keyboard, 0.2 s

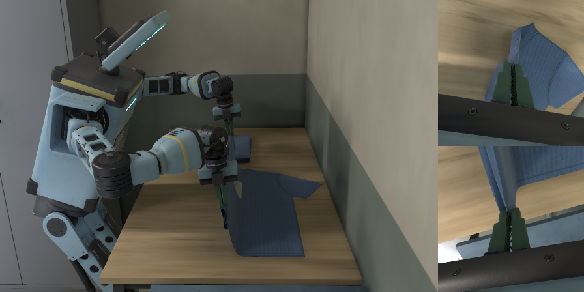R -5 648 1283, 13 99 0, 99 -13 -6, 4. L 31 648 1927, 14 99 -2, 99 -15 -5, 4. Base. Camera 831, -1 34 94, 100 3 0

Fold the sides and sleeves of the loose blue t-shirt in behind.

R> a13 f11 w1 l1 x2 L> a12 f11 w1 l1 x1
